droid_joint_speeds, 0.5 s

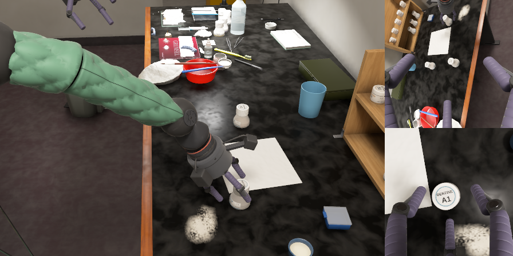R joints -4 61 18 54 124 -24 18, 792 -100 47, 53 -2 -85, 39 -88 26, 74. L joints 25 -7 21 112 53 43 49, 499 248 331, 55 -58 -60, -81 -54 -22, 102. Torso joints 193. Camera 635 -721 684, 7 80 -59, 100 -9 0

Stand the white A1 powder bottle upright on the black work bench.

[0.00, 0.01, -0.01, 0.00, 0.01, -0.01, -0.01, 0.67, 0.00, 0.00, 0.00, 0.00, 0.00, 0.00, 0.00, 0.00, 0.000]
